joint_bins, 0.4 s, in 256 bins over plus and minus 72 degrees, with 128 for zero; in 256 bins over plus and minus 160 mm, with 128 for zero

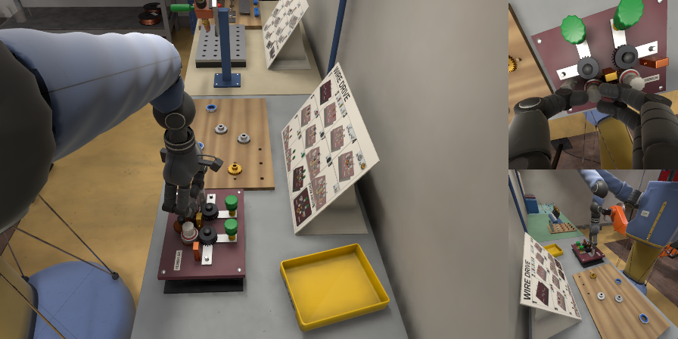R joints 123 38 -125 128 -64 13 -61, 598 -189 103, -1 0 -100, -56 -83 0, 13, tips 0 -19 158, 15 17 160, -15 16 160. Torso joints 609. Base. Camera 590 -725 730, 21 67 -71, 96 -29 1

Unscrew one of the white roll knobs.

131 127 124 128 132 128 53 0 128 128 128 128 128 128 128 128 128 129 128 128 128
